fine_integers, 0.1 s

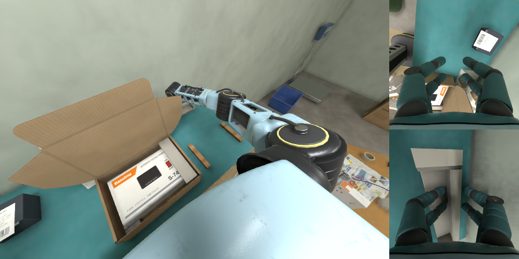R 662 -297 35, 37 -2 -93, 93 -5 37, 30, tips 19 -23 131, 19 23 131, -19 23 131, -19 -23 131. L 331 424 301, 17 0 -98, 93 34 16, 30, tips 19 23 131, 19 -23 131, -19 -23 131, -19 24 131. Base. Head -38 54. Camera 109 -45 641, 46 -37 -81, -62 -78 0
66247,-29694,3454,20631,19541,3768,2963,1855,-2286,13067,1857,2298,13092,-1857,2320,13072,-1857,-2295,13062,33126,42420,30088,17217,24527,1535,2970,1856,2310,13068,1857,-2280,13054,-1857,-2309,13119,-1857,2351,13124,0,0,0,-6697,9417

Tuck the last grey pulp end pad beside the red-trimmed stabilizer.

66259,-29721,3373,20613,19527,3796,2855,1855,-2096,13071,1857,2062,13095,-1857,2135,13075,-1857,-2115,13069,33116,42410,30092,17218,24524,1553,2994,1856,2346,13069,1857,-2284,13049,-1857,-2302,13120,-1857,2425,13122,-4,-7,-1,-6692,9417
